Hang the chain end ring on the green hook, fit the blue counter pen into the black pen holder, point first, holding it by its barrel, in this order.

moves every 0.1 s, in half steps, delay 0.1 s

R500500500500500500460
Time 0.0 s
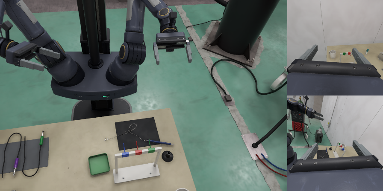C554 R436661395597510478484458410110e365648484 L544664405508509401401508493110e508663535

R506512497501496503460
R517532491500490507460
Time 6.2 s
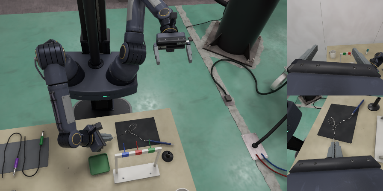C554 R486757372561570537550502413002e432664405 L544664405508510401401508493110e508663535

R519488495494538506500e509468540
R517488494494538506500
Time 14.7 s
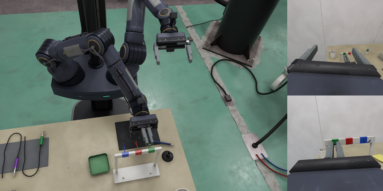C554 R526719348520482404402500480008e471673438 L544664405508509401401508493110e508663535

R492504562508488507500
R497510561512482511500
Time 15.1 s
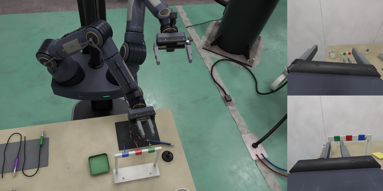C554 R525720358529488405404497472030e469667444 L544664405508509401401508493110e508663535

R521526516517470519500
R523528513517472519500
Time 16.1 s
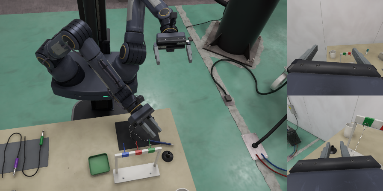C554 R537735367569531435436485425030e450658427 L544664405508509401401508493110e508663535

R518526517517470519500e470510455
R519528520517470519500
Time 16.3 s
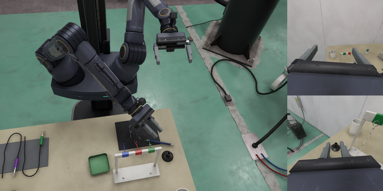C554 R539738368573539444445486418030e446658422 L544664405508509401401508493110e508663535

R518528517518472517500
R515532513518472517500
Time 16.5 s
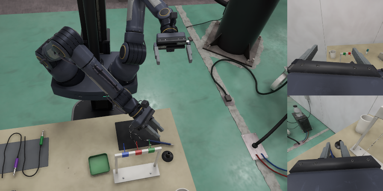C554 R541741370576548455456487411030e444660418 L544664405508509401401508493110e508663535

R512536511517470519500
R509548505517472519500
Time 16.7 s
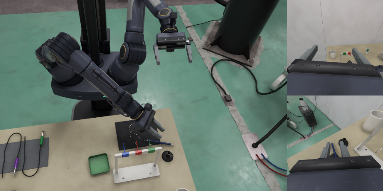C554 R543745372576555466466491407030e441663412 L544664405508509401401508493110e508663535

R506558497516474516500
R504554493512478511500
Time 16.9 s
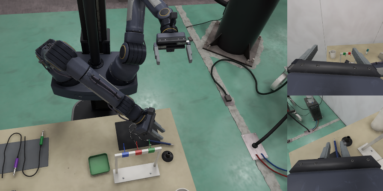C554 R544750372575562478476494403030e440668406 L544664405508510401401508493110e508663535

R500540493509484508500
R499522497
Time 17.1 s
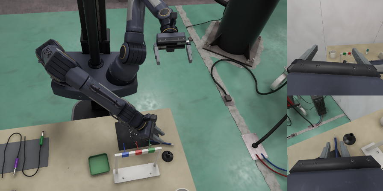C554 R545756371573567487484498401030e439675400 L544664405508510401401508493110e508663535

hold
hold
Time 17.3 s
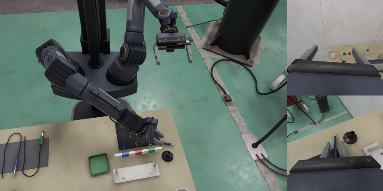C554 R545759371572568491487500401030e439678398 L544664405508510401401508493110e508663535

hold
hold
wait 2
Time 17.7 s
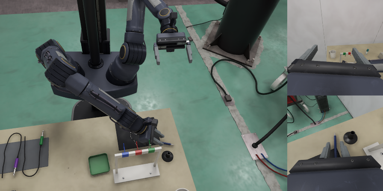C554 R545759371573568491487500401030e439678398 L544664405508510401401508493110e508663535

R498496503
hold
hold
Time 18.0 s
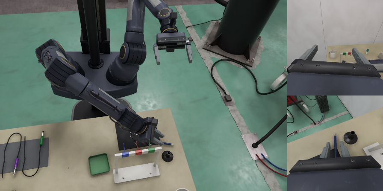C554 R545759371573568491487500401030e439678398 L544664405508510401401508493110e508663535

hold
R502510501500502500500
R505522499500504500500
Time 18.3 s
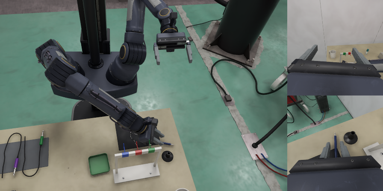C554 R545759371573568491487500401030e439678398 L544664405508510401401508493110e508663535

R504526500500504500500
R500520500
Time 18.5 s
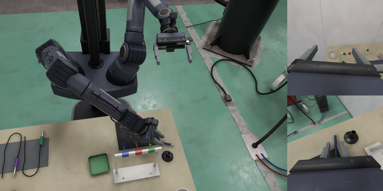C554 R546761371572568490486500401030e441679398 L544664405508510401401508493110e508663535

R499512502
hold
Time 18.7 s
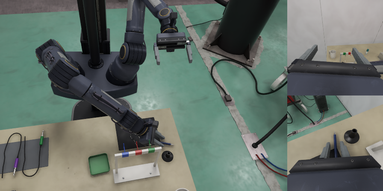C554 R546764371572568489485500401030e442680398 L544664405508510401401508493110e508663535

hold
R497498501500500500470
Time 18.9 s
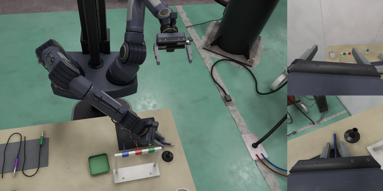C554 R546764371572568489485500401030e442681398 L544664405508510401401508493110e508663535

hold
hold
hold
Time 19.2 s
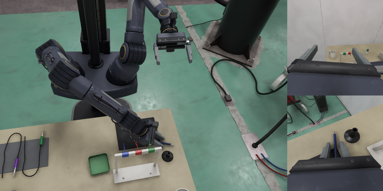C554 R546764371572568489485500401029e442681398 L544664405508510401401508493110e508663535

hold
hold
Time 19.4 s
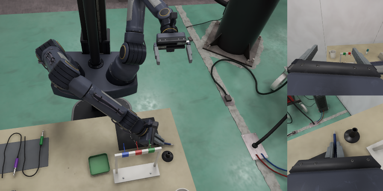C554 R546764371572568489485500401008e442681398 L544664405508510401401508493110e508663535

hold
hold
R496478511495496504500
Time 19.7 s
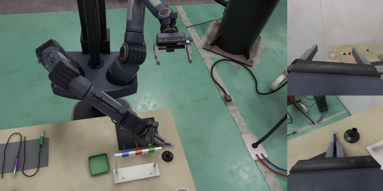C554 R546764371572568489485500401008e442681398 L544664405508510401401508493110e508663535

R494462519491490508500
R493454521487484515500
